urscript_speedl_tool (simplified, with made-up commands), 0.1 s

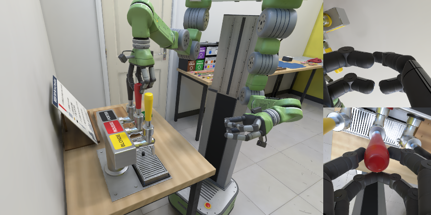R -66 248 658, 0 100 0, -72 0 69, 24, tips 18 -20 146, 18 20 146, -18 5 141, -18 -5 141. L 217 312 459, -91 16 -39, 32 -35 -88, 0, tips 0 0 146, 18 -11 108, -18 -11 108, -18 11 108. Base. Camera 605, 2 45 89, 100 -4 0

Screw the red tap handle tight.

right: speedl(in_tool([0.003, -0.039, 0.000, -0.01, -0.03, 2.20]), a=5)
right: rq_move(237)
right: set_thumb([0.000, 0.000, 0.000])
right: set_index([0.000, 0.000, 0.000])
right: set_middle([0.000, 0.000, 0.000])
right: set_ring([0.000, 0.000, 0.000])
left: speedl(in_tool([0.000, 0.000, 0.000, 0.00, 0.00, 0.00]), a=5)
left: rq_move(255)
left: set_thumb([0.000, 0.000, 0.000])
left: set_index([0.000, 0.000, 0.000])
left: set_middle([0.000, 0.000, 0.000])
left: set_ring([0.000, 0.000, 0.000])
set_base([0.000, 0.000, 0.00])
